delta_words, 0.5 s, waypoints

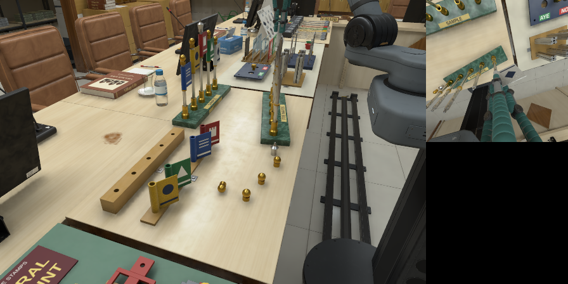R 265 217 1227, 1 100 -1, -8 1 100, 17. Base. Camera 535, 0 52 86, 100 0 0

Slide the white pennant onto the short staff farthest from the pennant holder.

R down 12 tipaway 1 tipleft 1 close 4 B500500500
